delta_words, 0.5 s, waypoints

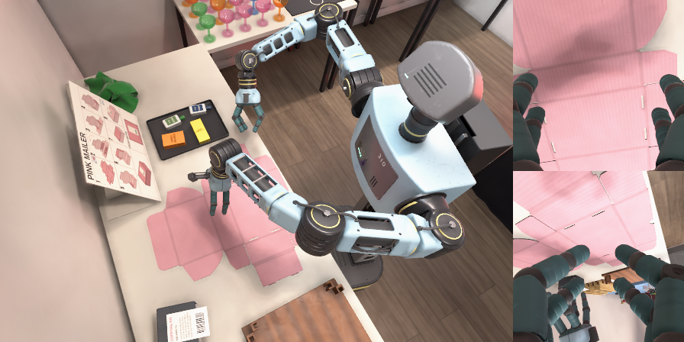R -9 895 682, 4 77 -64, 99 -12 -8, 22, tips 19 -15 131, 19 23 131, -19 23 131, -19 -23 131. L -111 912 434, -21 98 -4, -21 0 98, 111, tips 19 64 131, 19 -63 131, -19 -63 131, -19 64 131. Base. Camera 1886, 2 87 49, 100 -2 0

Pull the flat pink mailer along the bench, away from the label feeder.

R right 1 away 2 tipaway 0 close 21t500512500i500489500m500489500r500511500 L away 1 open 1t500500500i500500500m500500500r500500500 B459385632
